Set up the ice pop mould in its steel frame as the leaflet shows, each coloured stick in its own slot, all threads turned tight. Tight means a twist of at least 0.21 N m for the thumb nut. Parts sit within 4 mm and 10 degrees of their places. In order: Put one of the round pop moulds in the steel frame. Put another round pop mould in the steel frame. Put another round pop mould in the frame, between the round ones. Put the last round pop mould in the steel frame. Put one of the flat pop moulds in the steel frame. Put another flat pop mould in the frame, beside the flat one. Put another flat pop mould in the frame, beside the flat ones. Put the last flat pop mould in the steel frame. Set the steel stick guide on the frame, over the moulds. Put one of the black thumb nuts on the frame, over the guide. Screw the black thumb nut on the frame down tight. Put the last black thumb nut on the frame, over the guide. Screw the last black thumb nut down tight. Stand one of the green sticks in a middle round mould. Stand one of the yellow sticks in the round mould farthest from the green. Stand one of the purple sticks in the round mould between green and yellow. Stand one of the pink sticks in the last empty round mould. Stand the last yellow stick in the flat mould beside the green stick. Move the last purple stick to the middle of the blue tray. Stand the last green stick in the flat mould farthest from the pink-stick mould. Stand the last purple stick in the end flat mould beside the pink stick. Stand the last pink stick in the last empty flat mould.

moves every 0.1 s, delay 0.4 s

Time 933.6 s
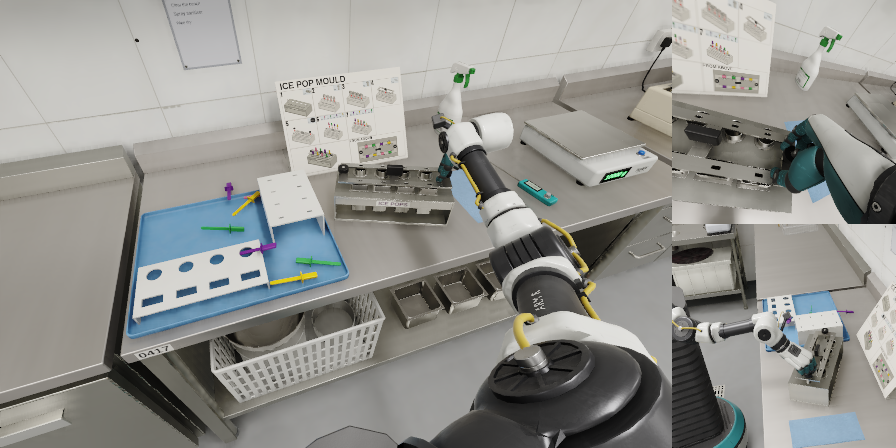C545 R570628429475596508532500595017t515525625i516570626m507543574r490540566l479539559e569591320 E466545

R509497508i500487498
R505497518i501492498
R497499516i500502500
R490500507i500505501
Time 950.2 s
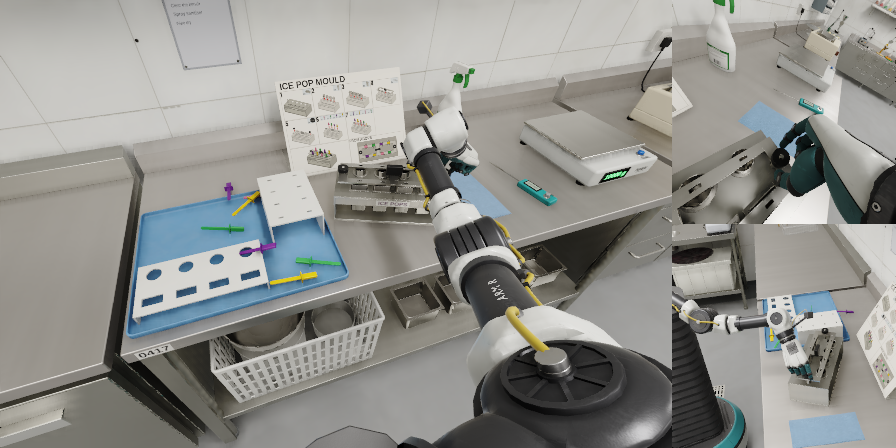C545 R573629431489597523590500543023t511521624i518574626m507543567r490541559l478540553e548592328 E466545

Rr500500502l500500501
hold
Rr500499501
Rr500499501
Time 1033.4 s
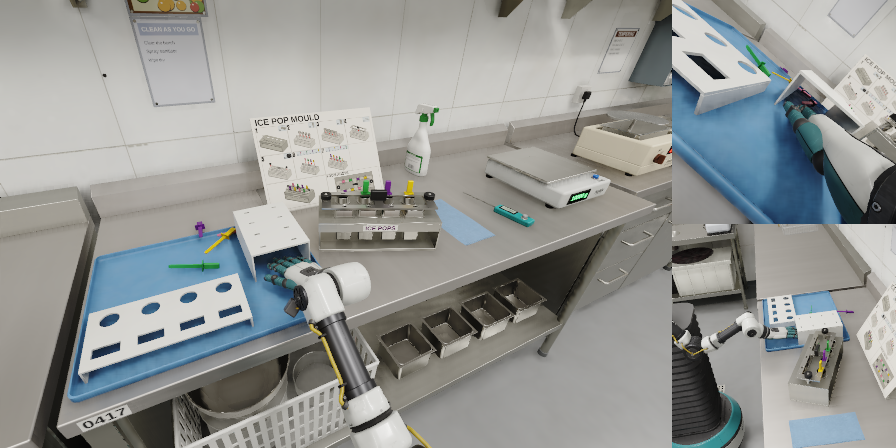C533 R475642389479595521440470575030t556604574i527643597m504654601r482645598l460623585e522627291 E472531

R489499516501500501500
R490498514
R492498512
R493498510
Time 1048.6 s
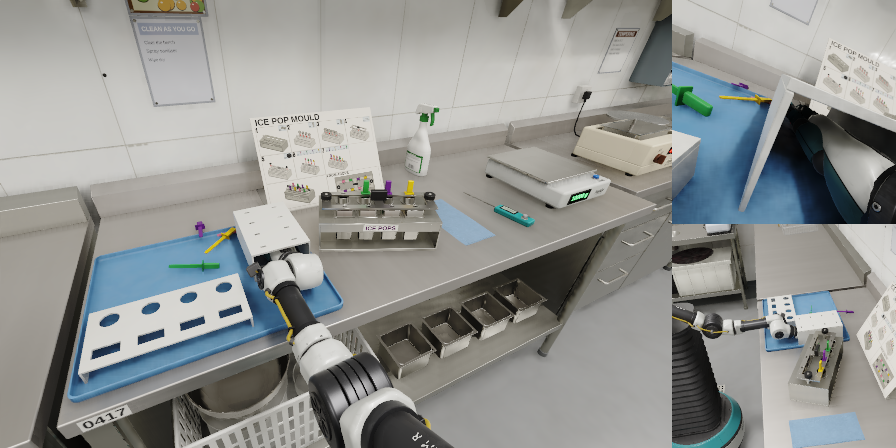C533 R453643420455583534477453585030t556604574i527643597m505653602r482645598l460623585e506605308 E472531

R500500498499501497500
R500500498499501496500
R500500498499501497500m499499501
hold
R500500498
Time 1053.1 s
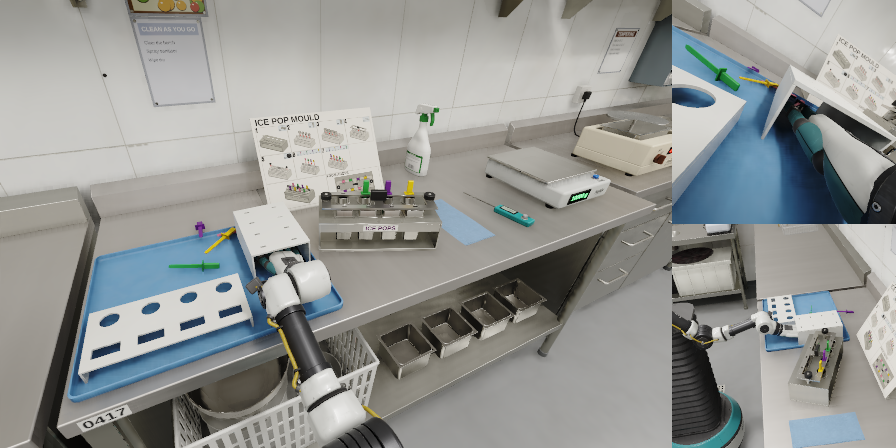C533 R463643401472592527470464588030t556604574i527643597m504653602r482645598l460623585e510622292 E472531

R508497484
R508497484499499498500
R507497484499499498500
R506497486499499499500
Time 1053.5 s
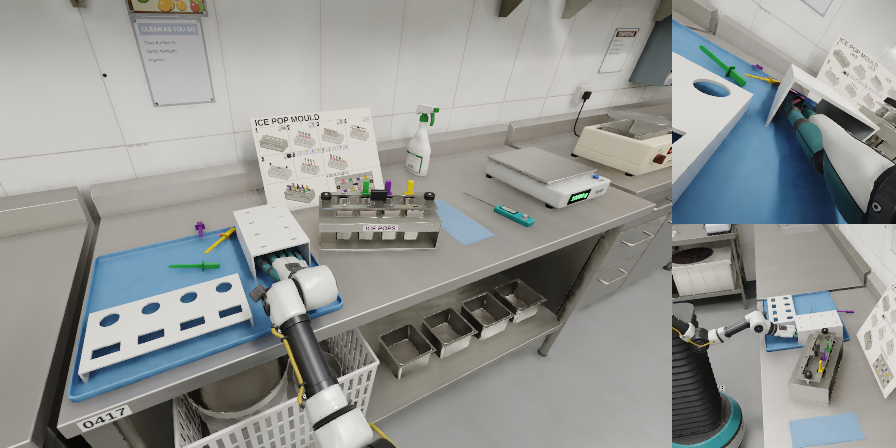C533 R467642394473593525468466589030t556604574i527643597m504653602r482645598l460623585e512626287 E472531

R504498491499499499500
hold
hold
hold
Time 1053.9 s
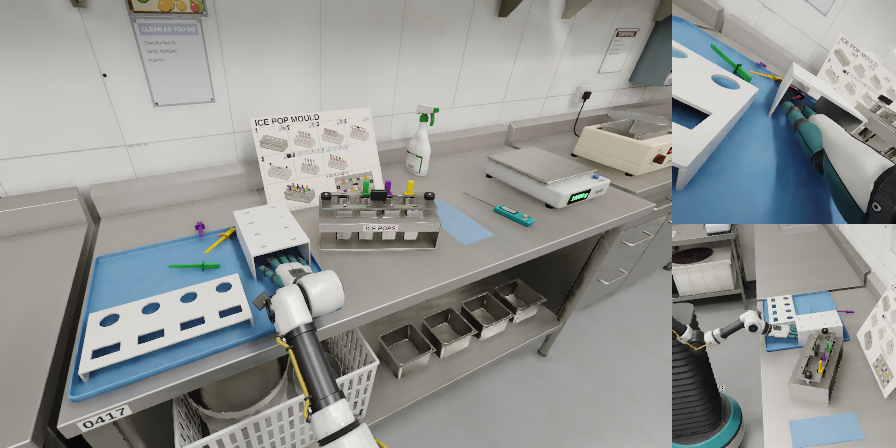C533 R470642388474594524466468589030t556604574i527643597m504653602r482645598l460623585e514628283 E472531

hold
hold
hold
R504496491499499499500
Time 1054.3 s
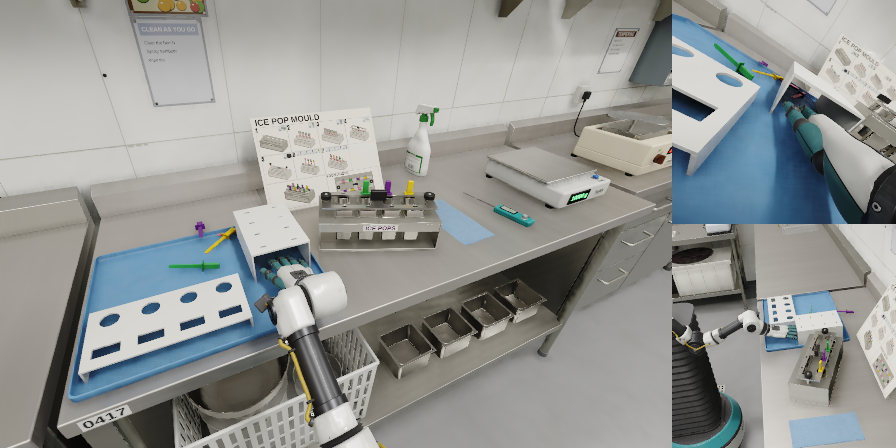C533 R470642387475594523466469589030t556604574i527643597m504653602r482645598l460623585e515629283 E472531

R509494482
R512492476498498498500
R513492473497498498500
R515490472497497497500
R517490472497496496500
R520486472497494495500
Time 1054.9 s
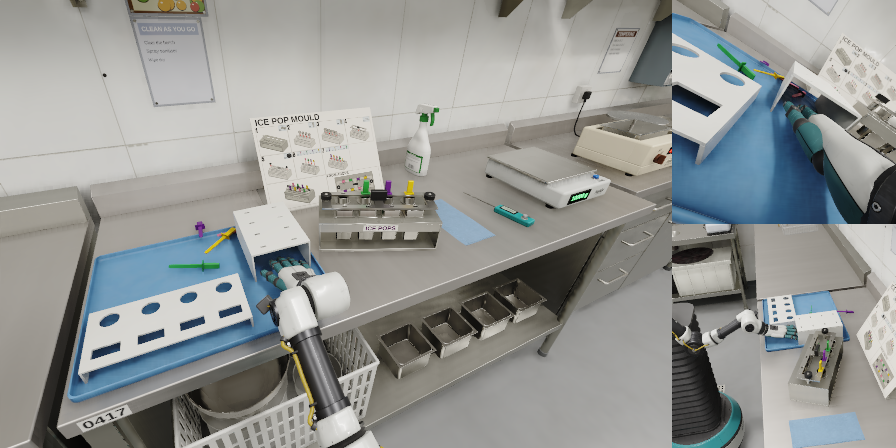C533 R473641383476595522464470589030t556604574i527643597m504653602r482645598l460623585e517631279 E472531

R524483470496492494500
R526479470497492493500
R525477471497492493500
R516476480497494495500
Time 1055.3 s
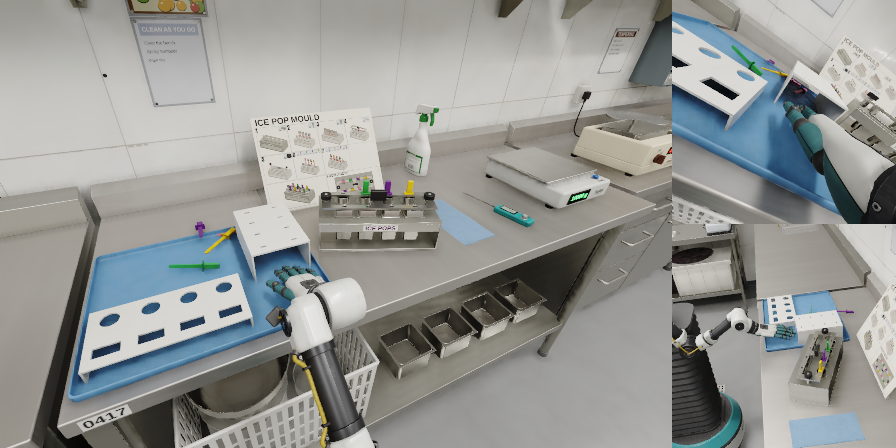C533 R480637371479596517459476588030t556604574i527643597m504653602r482645598l460623585e521634275 E472531

R508477490498497497500
R502485497
hold
hold
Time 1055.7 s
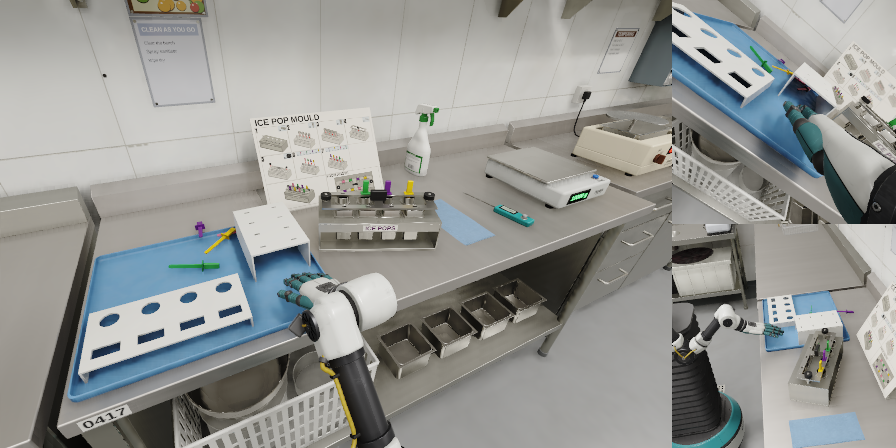C533 R490629360487598511447483583030t556604574i527643597m504653602r482645598l460623585e529634276 E472531

hold
Rt510492505i498496506m500494506r500498501
Rt523467521i494484516m499456523r501479515l501492508
Rt514437539i491475521m500409509r504429519l506458520
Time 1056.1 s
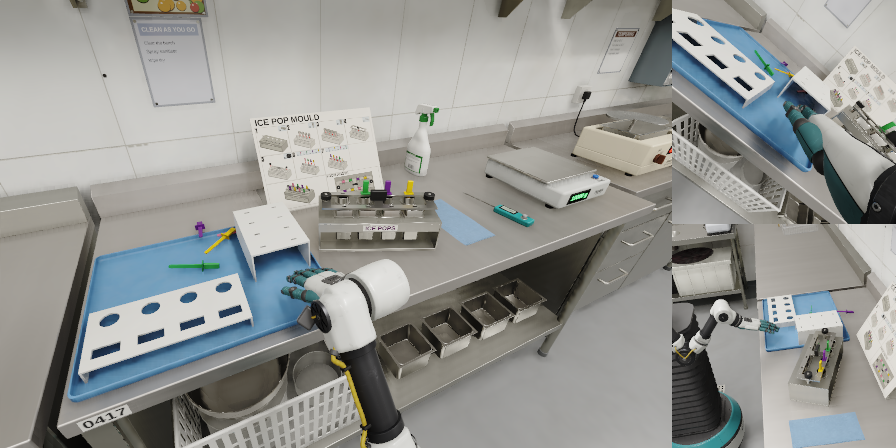C533 R492625358488599510446485583030t556604574i527643597m504653602r482645598l460623585e529633279 E472531

Rt479415545i491468520m502405471r507403485l515425501
Rt441415529m503440450r506425455l517429468
Rt446445512r503468451l505460459
Rt468471498r501495475l506491473
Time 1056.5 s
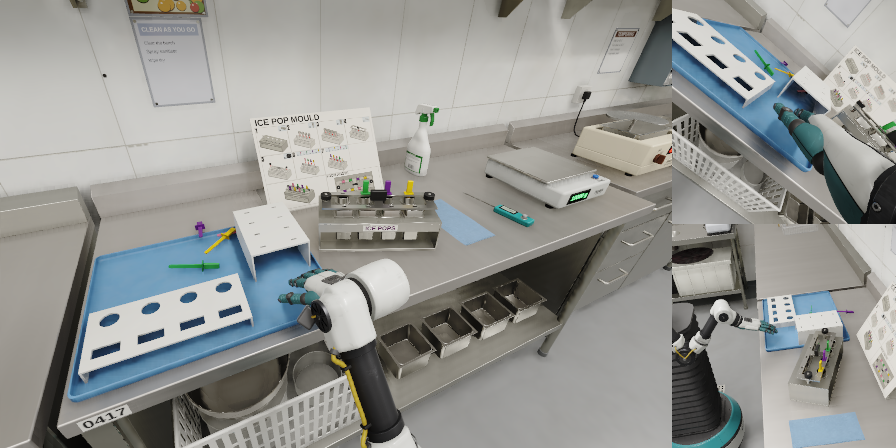C533 R492625358488599510446485583028t577574594i521629612m503604625r483616616l462609597e529633279 E472531

Rm500499496r501500493l504500493
Rt496496499r501500498l502501496
hold
hold
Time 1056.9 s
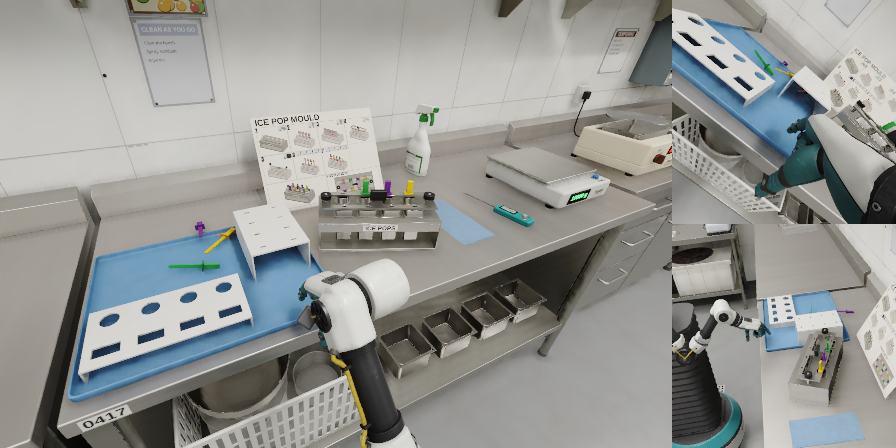C533 R492625358488599510446485583069t519492624i515606623m506544576r489540568l477538563e529633279 E472531

R496490506500498499500t499509501i500483502
R493481515500497498500t500514501i500481502
R489470526500496497500t500514501i500484501
R486465533500496496500i500487500
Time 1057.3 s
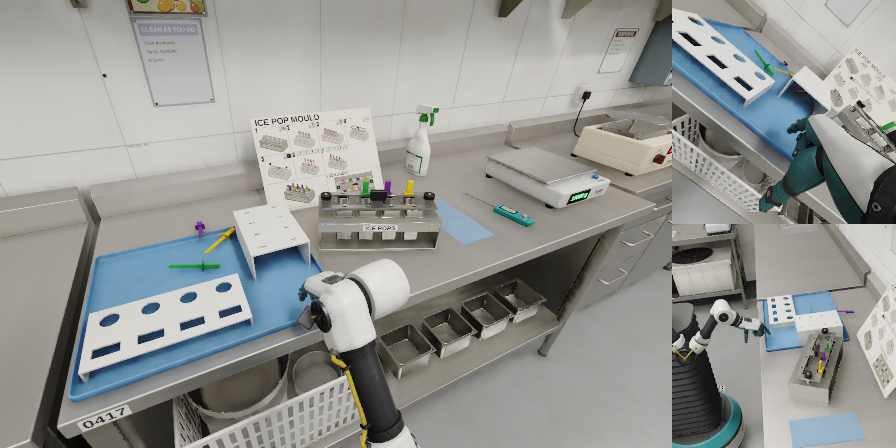C533 R492625358488599510446485583072t516488623i515606623m506544574r490540566l479539560e529633279 E472531

R485461536500495496500i500487500
R485461534500495496500t500503498i500488500
R489469526500496497500t500509499i500488500
R492477518500497498500t500511500i500490500
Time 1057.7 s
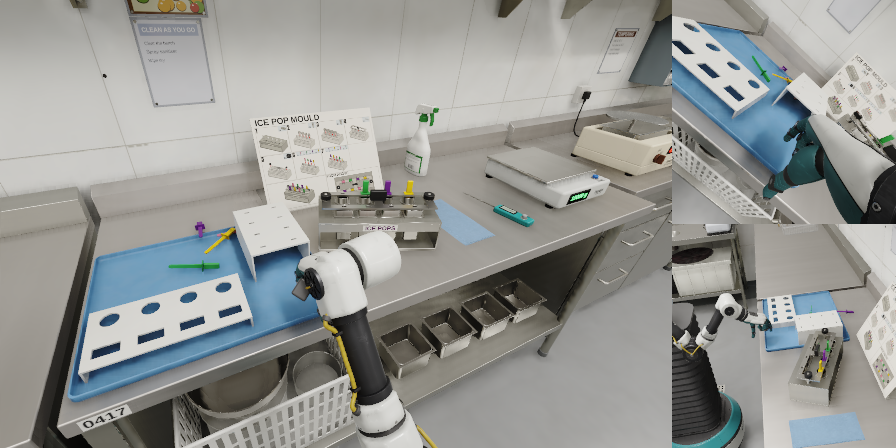C533 R488615368491599509441488580046t516504626i515585625m506544574r490540566l479539560e523625293 E472531

R496487509t500512500i500495500
R499494502501500499500t500511500i500496500
Rt500511500
Rt500503500i500499500
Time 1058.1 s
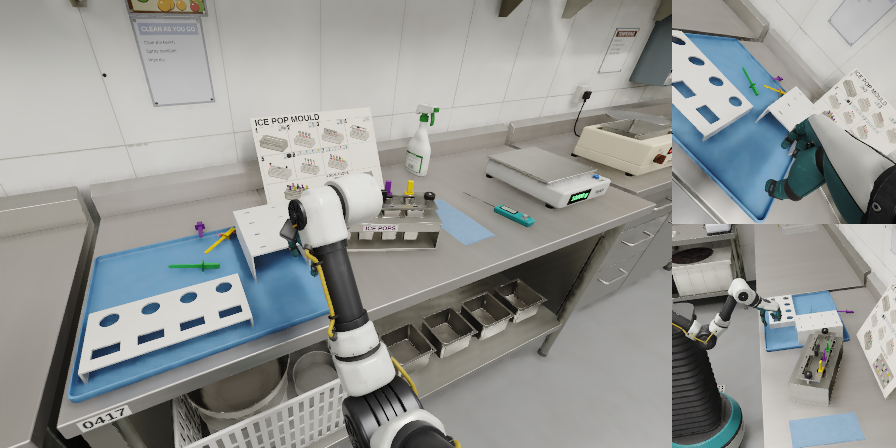C533 R483602380496600507436492576030t516511624i515569625m506543574r490540566l479539560e516612306 E472531

Rt499503500i500494499m500500499r500500499l500500499
Rt499504500i499500500m500500501r499500500l500499500
Rm500500501 B502499502
Ri500499500m500500501 B509498508
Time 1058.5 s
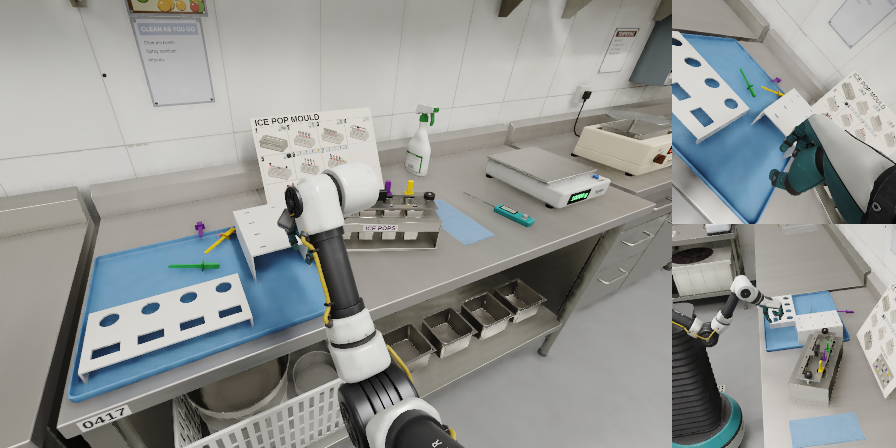C533 R483601381496600508436492576017t516523624i516566626m506543574r490540566l479539560e515611307 E472531

Rt500502500i500501500 B519496516
B529494524
B536492531
B541491535
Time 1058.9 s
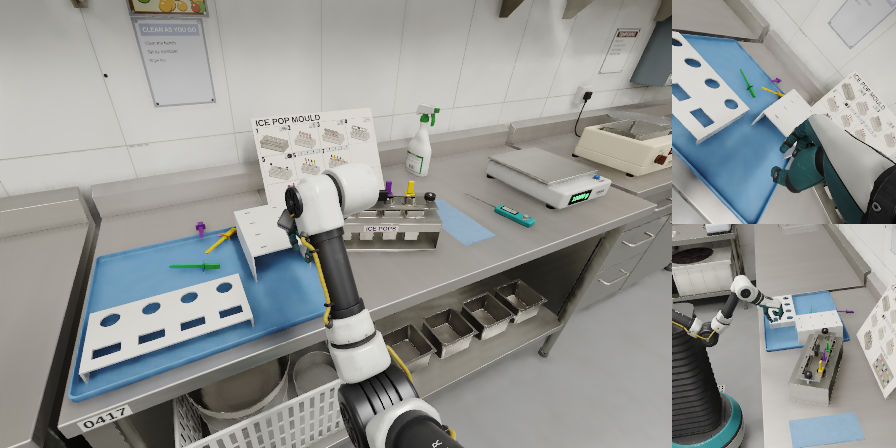C533 R483601382496600508436491576013t515527624i515565625m506543575r490540566l479539560e515611308 E472531

B543490536
B543490536
B539492534
B533493530
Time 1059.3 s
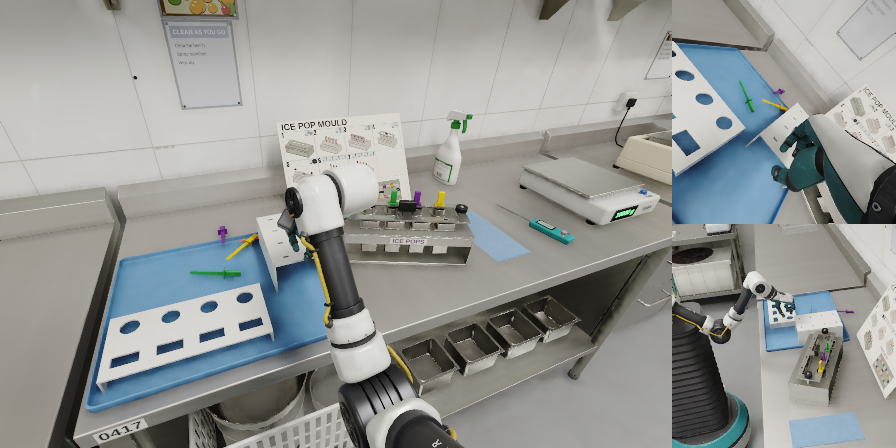C533 R483601381496600508436492576012t515528624i515566625m506543575r490540566l479539560e515611307 E472531

B525494522
B517496514
hold
hold
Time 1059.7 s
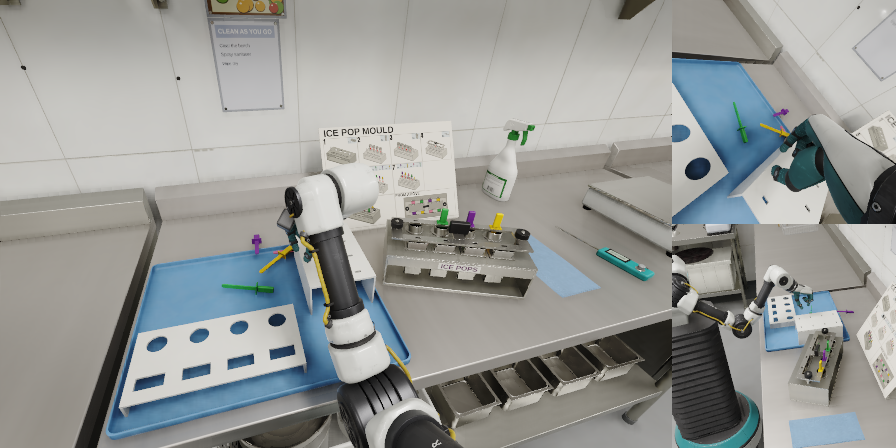C533 R483601381496600507436492576012t515528624i515566625m506543575r490540566l479539560e516611304 E472531

hold
hold
hold
hold
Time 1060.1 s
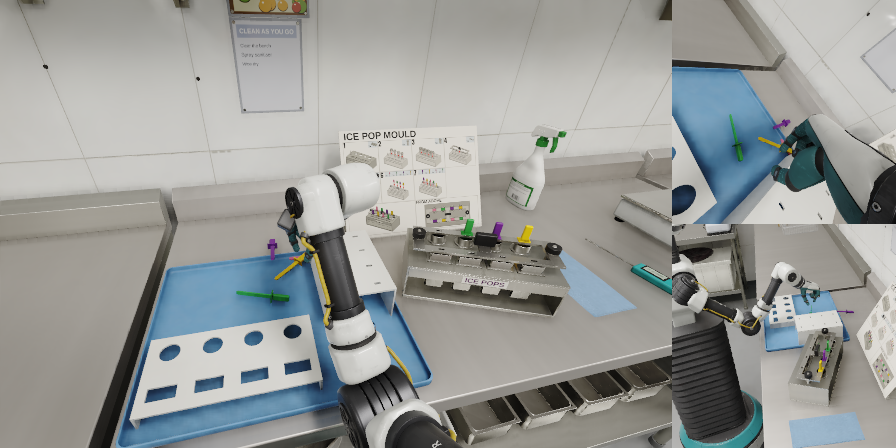C533 R484601380496600508436492576012t515528624i515566625m506543575r490540566l479539560e515611306 E472531

hold
hold
hold
hold
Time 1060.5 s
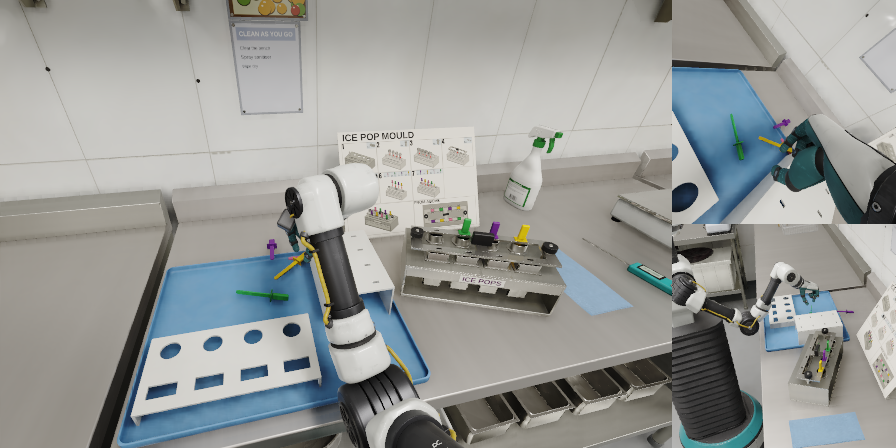C533 R483601381496600508436492576012t515528624i515566625m506543575r490540566l479539560e515611307 E472531

R499499500
R497505508499498500500
R494511518497496500500
R490519530495494501500
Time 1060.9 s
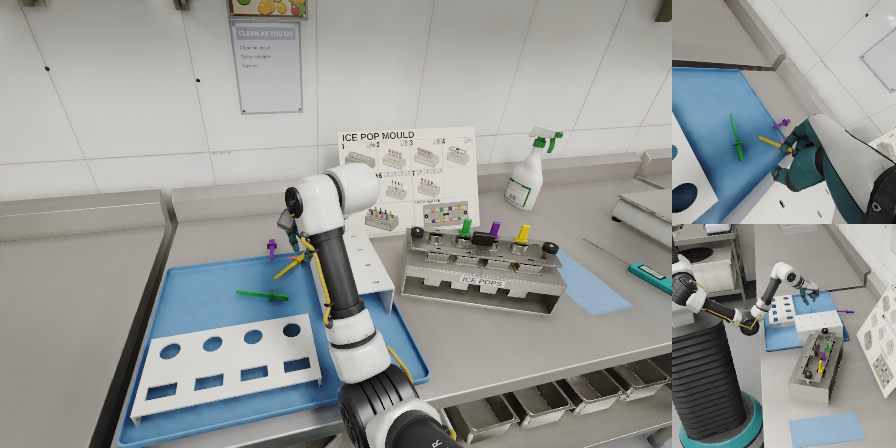C533 R483601381496600508436492576012t515528624i515566625m506543575r490540566l479539560e515611307 E472531

R488525538495492501500
R487526539495492501500
R488523535496493502500
R490519530496494502500
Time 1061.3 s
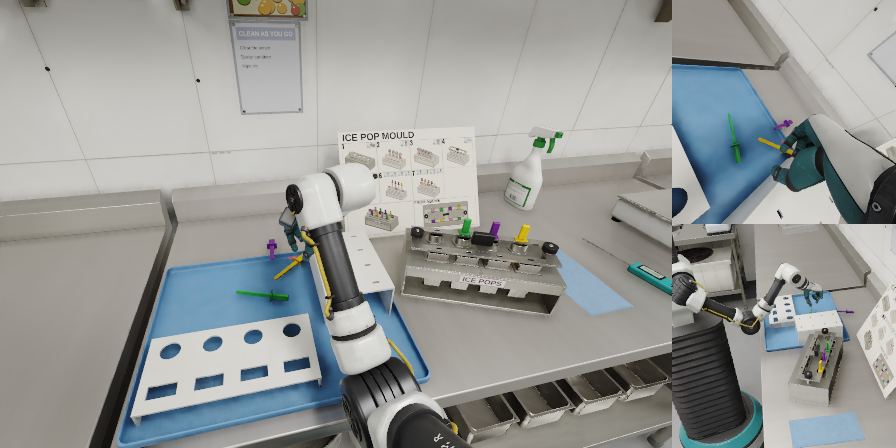C533 R481606388496600503432495573012t515528624i515566625m506543575r490540566l479539560e516608311 E472531

R492515524497495501500
R494509516499496500500
R497503506
hold
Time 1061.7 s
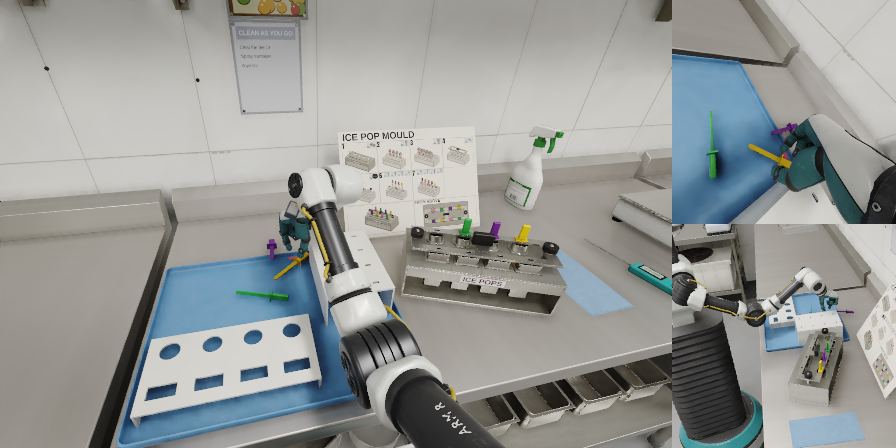C533 R476617403494600494424499565012t515528624i515566625m506543575r490540566l479539560e515595319 E472531

hold
hold
R499498499
hold
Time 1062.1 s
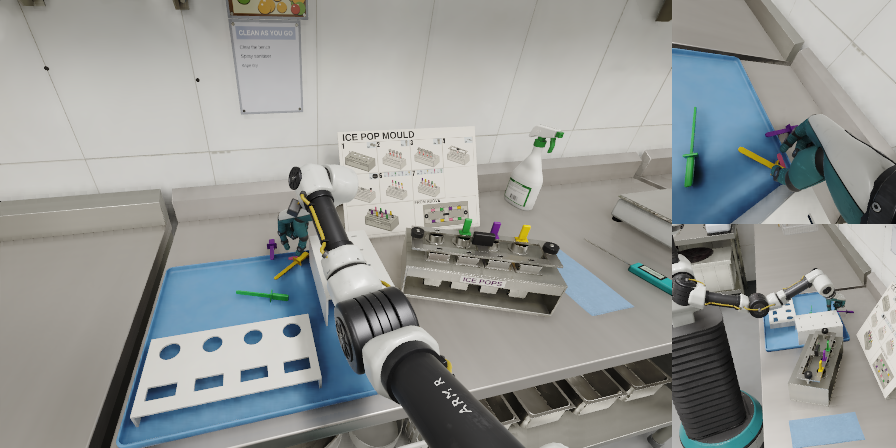C533 R475620408494600493422500562012t515528624i515566625m506543575r490540566l479539560e513588322 E472531

hold
hold
hold
hold
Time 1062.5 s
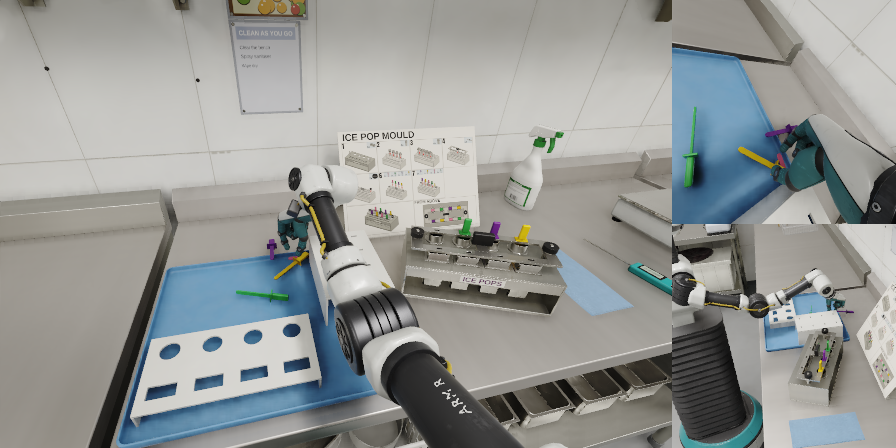C533 R475620408494600493422500563012t515528624i515566625m506543575r490540566l479539560e513588322 E472531

R500498497
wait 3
R500507497499500501500
R500515495498500502500
R500520495
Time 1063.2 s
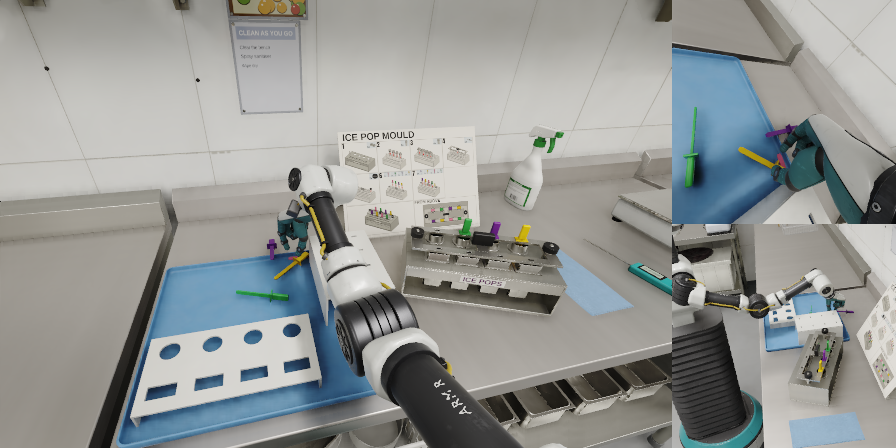C533 R475620408494600493422500563012t515528624i515566625m506543575r490540566l479539560e513589321 E472531

R499518496
R498515496
R498510497500500500500
R499505497
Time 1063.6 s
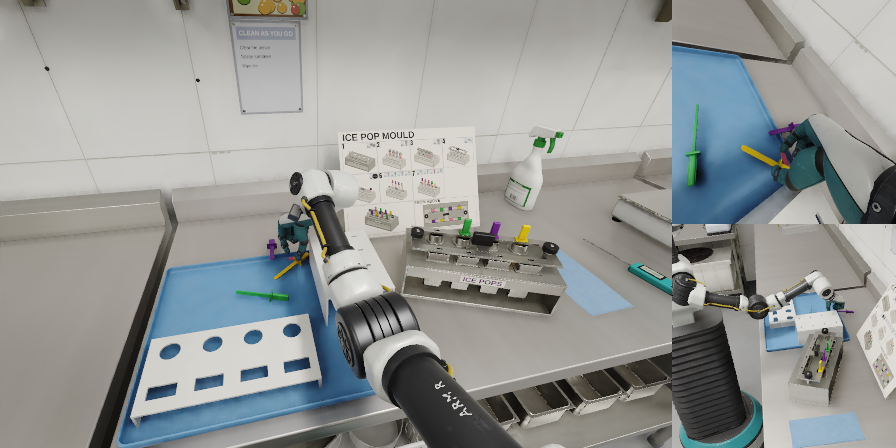C533 R475625407493599491422500563012t515528624i515566625m506543575r490540566l479539560e514591321 E472531

hold
Rt500505500i500495500
hold
Ri500494500
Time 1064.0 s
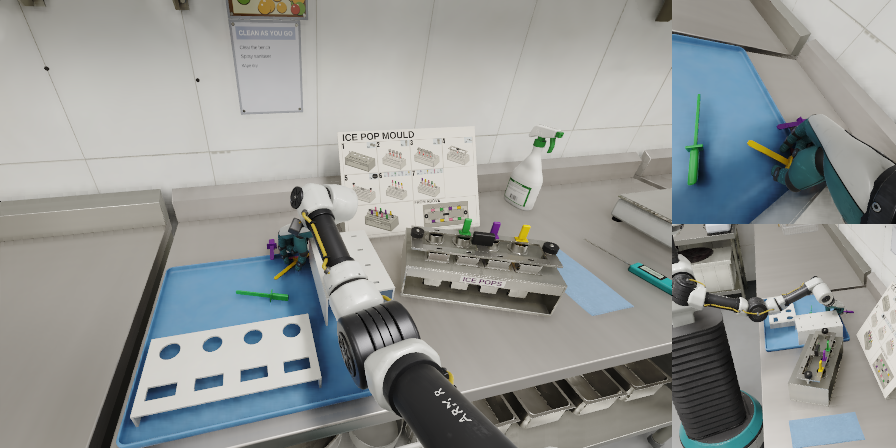C533 R474630406492599491422500563012t515528624i515566625m506543575r490540566l479539560e514592320 E472531

Rt500506500i500494500
Rt500506500i501494500
Rt500507500i501494500
Rt500508499i501494500
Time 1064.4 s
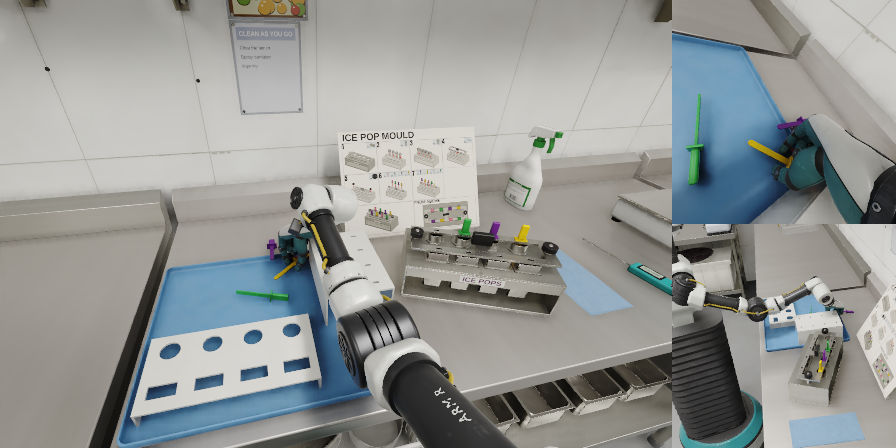C533 R474630406493599491422500563008t515530625i515562626m506543575r490540566l479539560e514592320 E472531

Rt500507499i500496500
Rt501508498i501494498m500500499l500501500
Rt501512496i502490496m500500497r500500498l501501498
Rt501515495i502488495r500500497
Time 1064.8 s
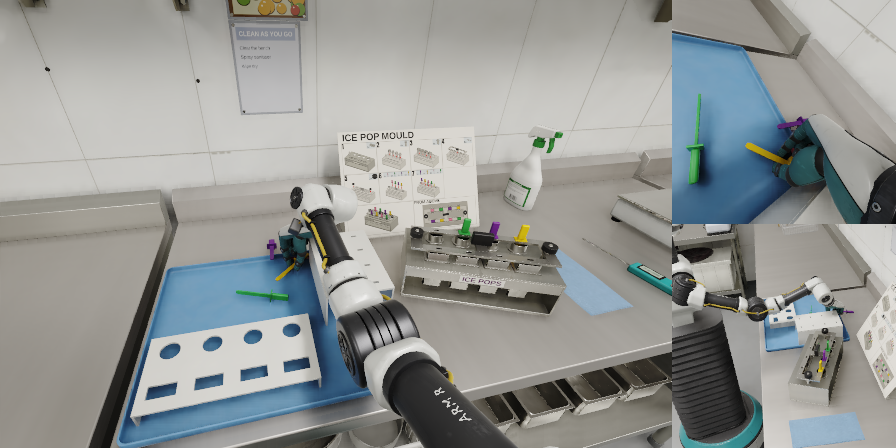C533 R474630407493599491422500563002t515533626i516556626m506543575r490540566l479539560e514592321 E472531

Rm500500497l501500497
Rm500500497r500500497
Rm500500497r500500497l501500498
Rm500500497l500500498
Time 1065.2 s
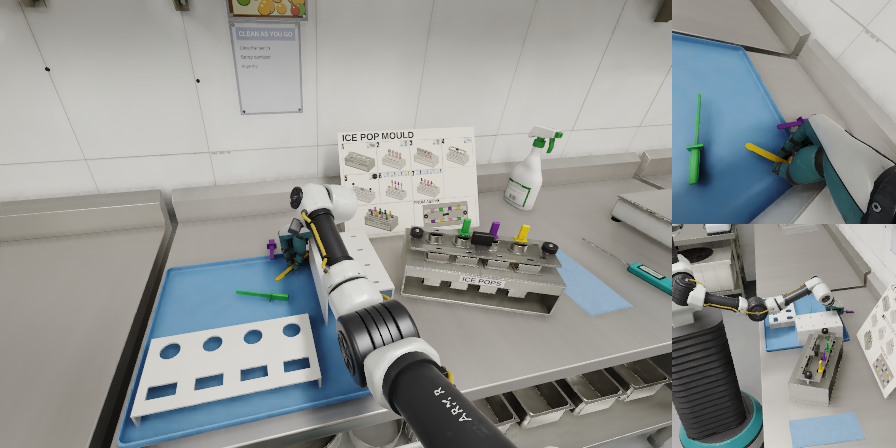C533 R474630406493599491422500563000t515534625i517554626m506543573r490540565l479539559e514592320 E472531

Rt502514495m500500497r500501497l500500498
R499499499
R499496499m500500497r500501497l501501498
R499492498
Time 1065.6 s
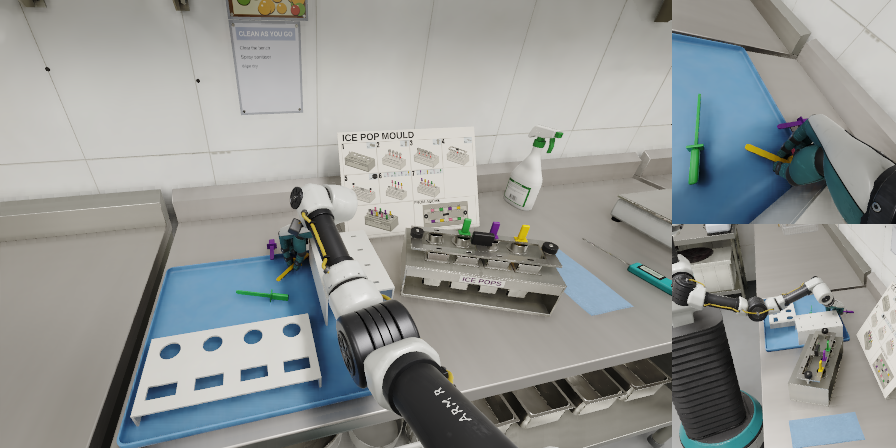C533 R474630406493599491422500563000t514534625i516554626m506544569r490540561l479539555e514592320 E472531

R500489498t502513496m500500497r500501498l500501498
R500490498
R500491498t501509498i501491497m500501498l500501499
Rt501506499i501494498m500501500r500501500
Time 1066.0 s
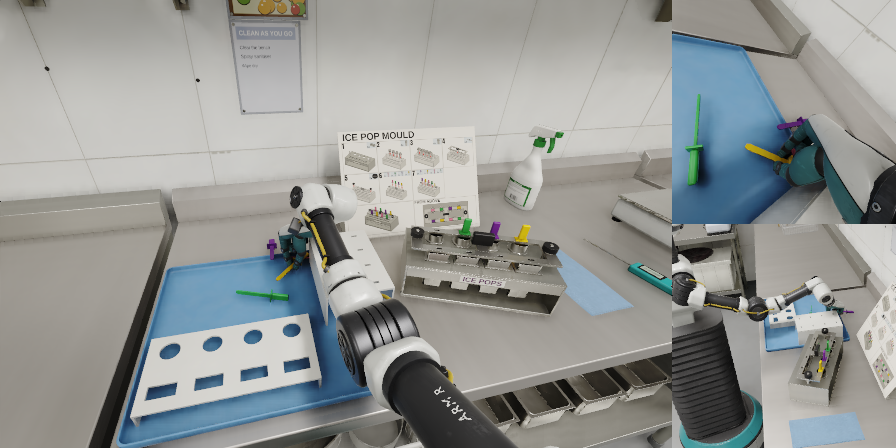C533 R474629406493599491422500563000t515535624i516555626m506544565r490541558l479540553e514592320 E472531

Rm500500502r500501501l500500501
Rr500500502
Rm500500502
hold
